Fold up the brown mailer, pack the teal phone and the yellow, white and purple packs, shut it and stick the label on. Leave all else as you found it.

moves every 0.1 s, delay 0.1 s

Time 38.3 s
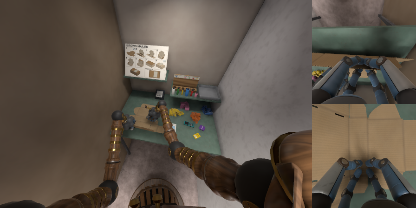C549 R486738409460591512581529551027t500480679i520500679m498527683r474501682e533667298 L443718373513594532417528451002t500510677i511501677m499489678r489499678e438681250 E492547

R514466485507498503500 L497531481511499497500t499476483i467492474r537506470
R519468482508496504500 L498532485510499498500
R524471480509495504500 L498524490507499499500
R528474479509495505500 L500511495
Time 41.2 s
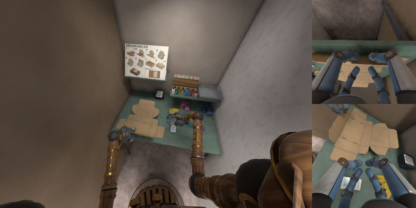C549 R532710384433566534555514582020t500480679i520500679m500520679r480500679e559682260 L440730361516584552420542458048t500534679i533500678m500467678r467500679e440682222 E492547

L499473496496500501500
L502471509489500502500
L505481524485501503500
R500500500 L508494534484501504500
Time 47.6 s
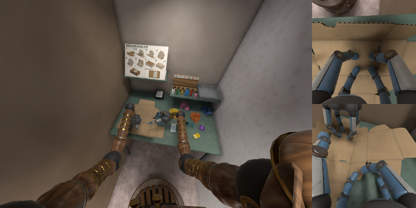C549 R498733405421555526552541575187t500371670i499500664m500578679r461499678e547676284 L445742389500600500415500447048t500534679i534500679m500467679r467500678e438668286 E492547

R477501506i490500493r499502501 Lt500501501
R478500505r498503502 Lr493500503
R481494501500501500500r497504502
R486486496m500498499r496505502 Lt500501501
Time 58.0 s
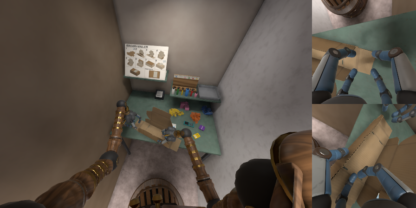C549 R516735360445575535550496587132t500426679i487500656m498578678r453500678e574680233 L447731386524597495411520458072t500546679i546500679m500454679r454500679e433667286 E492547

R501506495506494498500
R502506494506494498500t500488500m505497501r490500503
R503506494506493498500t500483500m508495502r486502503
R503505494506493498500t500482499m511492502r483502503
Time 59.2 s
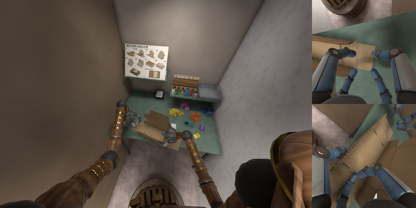C549 R517736358444574536538484591139t500420679i487500656m500579679r457501677e577680230 L447731386524597495411520458072t500546679i546500679m500454679r454500679e434667286 E492547

R500504500499500502500m493500498
R500504501498500502500t500504500m501497500r483497503
R499504501497500502500t500505497m509494502
R498505502497500503500
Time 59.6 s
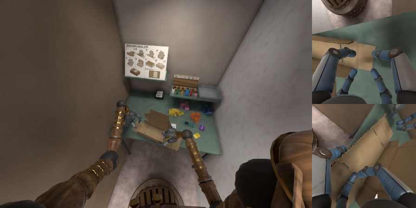C549 R517736358443575534538487592141t500419681i487500656m493579677r456500677e576680231 L447731386524597495411520458072t500546679i546500679m500454679r454500679e433667286 E492547

hold
Rt500502500m505497501r485502502
Rt500503501m505496502r483503503
Rt500504502m506494502
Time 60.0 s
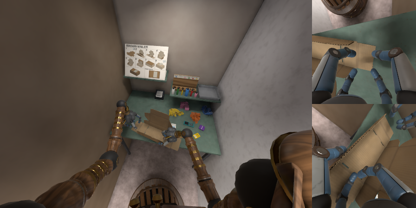C549 R517736359443575533539489592141t500419678i487500656m500579679r456499677e575680233 L447731386524597495411520458072t500546679i546500679m500454679r454500679e433667286 E492547

Rt500506502m504492501r483503503
Rt500507502m502490500r483503503 L501500502
Rt500507500m499491499 L508504515500503499500
R498505500 L515509529500505498500
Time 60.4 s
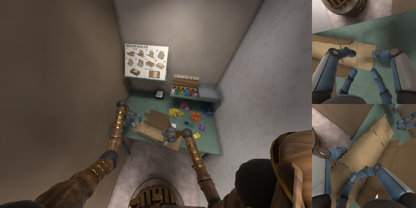C549 R517736359442575533539490592138t500421680i487500656m502579680r456501677e575680233 L447731388524597495411520459072t500546679i546500679m500454679r454500679e433667287 E492547

L518511536500506498500
L519510533500506498500
L521507517499505495500
L522505498498503492500
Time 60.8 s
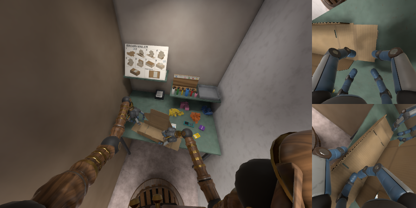C549 R517736358443575532539490592137t500422680i487500656m502578679r456500677e575680233 L455736401527596490408523467072t500546679i546500679m500454679r454500679e435655303 E492547

L512503481498501493500
L500501472499500496500
L497500470499500496500
L501500470498500496500
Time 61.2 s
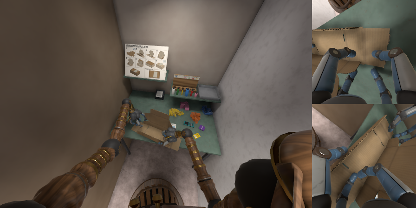C549 R517735358443575533538490592136t500422680i487500656m502578679r455501677e575680233 L460737393535593487410530467072t500546679i546500679m498454679r454500679e435658300 E492547

L508501472498500497500e506516479
L514501474498501498500m503500500
L520501478m504499500
L519500483500501500500m505499500
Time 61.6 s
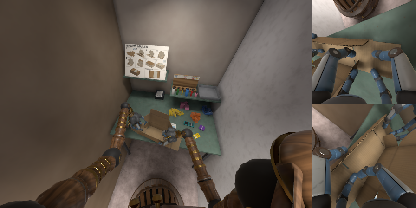C549 R517735358442575533538490592136t500422680i487500656m502577679r455501677e575680233 L463737382540591485412533466071t500546679i546500679m497456679r454500679e437665290 E492547

L496500497500499502500m506498501
L470499510499496505500m506497501
L458497516502496508500m503497501
L457497511504498511500m500499500
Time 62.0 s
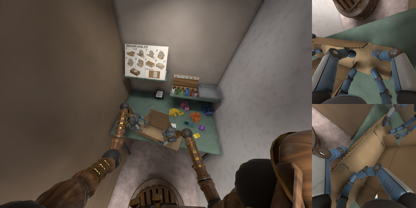C549 R516735359442575532538490592136t500421680i487500656m502577679r455501677e575680233 L457737383536592487412529462072t500546679i546500679m503454679r454500679e436666288 E492547

L465497492504500509500m497500500
L476498474502500504500
L496501473499500498500
L514502484497500494500
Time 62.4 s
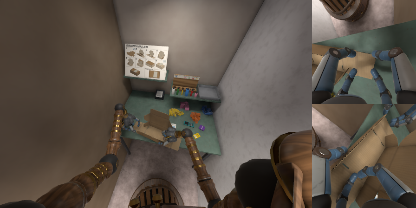C549 R517735359442575532538490592136t500422680i487500656m501578679r455501677e575680233 L444736378528596491410523462072t500546679i546500679m500454679r454500679e433670282 E492547

L522503502496500494500
L523501517497500495500
L524499519498500495500
L525499513498500495500
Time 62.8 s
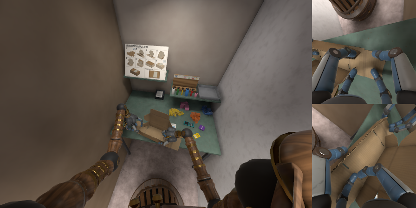C549 R517735359443575532538490592136t500422680i487500656m501578679r455501677e575680233 L454737381536592487413528461072t500546679i546501679m500454679r454500679e434668285 E492547

L526499506i500498500
L527499500500500499500
L527499494500501499500i501497500
L528500490501502499500i502495500m501499500
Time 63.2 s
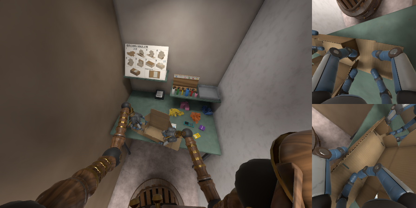C549 R517735359443575533539490592136t500422680i487500656m501578679r455501677e575680233 L465736383539591485413531461071t500546679i543504678m499456679r454500679e437665290 E492547

L528502492502503500500i503494501
L526503496503505500500i504496501m504494501
L515502495502503500500
Rt500497499m500496500r490498502 L503501492500500501500m503492502
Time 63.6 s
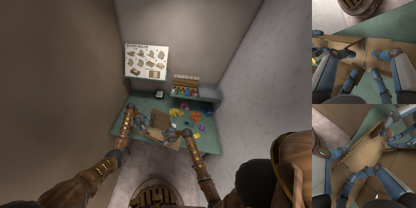C549 R517735359443575533539490592138t500422680i487500656m500580679r455501677e575680233 L475737381540590485412533466068t500546679i545498679m500458678r454500679e440666288 E492547

Rt500496498m500494500r484498503 L497500491499498501500m502493501
Rt500496498m500491500r483497503 L496500491499497501500i502501501m501494501
Rt500501499m500489499 L496499491499498501500i502502501
Rt500506500m501488499 L494499494499499501500m499497500
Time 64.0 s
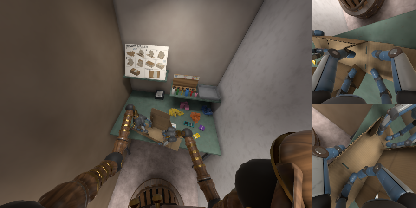C549 R517735359443575533539490592145t500415678i487500656m500580679r455500677e575680233 L474737378540590485413532462073t500546679i546497679m502453679r454500679e440668284 E492547

Rt500511501m501486499 L482501506501502501500i501503500
L470501520503505500500
L462499527505502502500i500503500m498499500
L460497527507497505500i500501500m499502500
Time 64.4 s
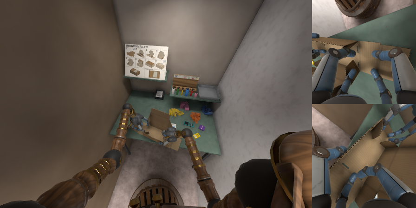C549 R517735359443575533539490592138t500420678i487500656m500578679r455500677e575680233 L464737383539591486412533466076t500546679i547500679m501451679r454500679e438667287 E492547

L468494525509492505500i499500500m499503500
L477491523512489505500m500503500
L482490523513488506500m500502500
L484491521512489505500
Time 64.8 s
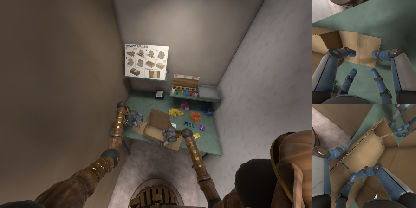C549 R517735359443575533539490592136t500421678i487500656m500577679r455500677e575680233 L451735395533594504414532460073t500546679i546501679m500453679r454500679e434666288 E492547

L490495513508493503500
hold
hold
L500499499
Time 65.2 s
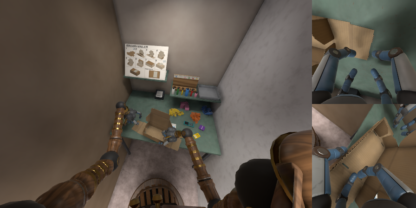C549 R517735359443575533539490592136t500421678i487500656m500577679r455500677e575680233 L448733400529595515417532455072t500546679i546501679m500454679r454500679e434668285 E492547

hold
hold
L502505500
L503512501
L504514502
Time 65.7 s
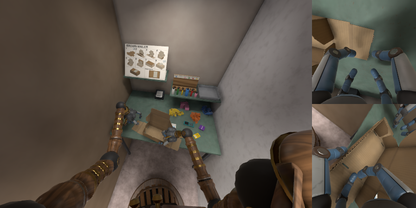C549 R517735359443575533539490592136t500421678i487500656m500577679r455500677e575680233 L448734400529595515417532455072t500546679i546501679m500454679r454500679e434668285 E492547

L504512501
L505507499
L506502497
L506501495
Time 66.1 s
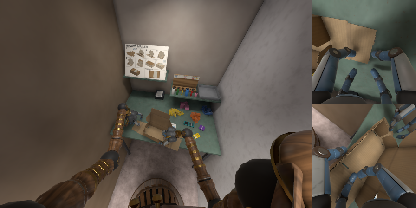C549 R517735359443575533539490592136t500421678i487500656m500577679r455500677e575680233 L450739401529595515417532455072t500545678i546501679m500454679r454500679e435667286 E492547

L506501496
L504501497t500502501
hold
hold
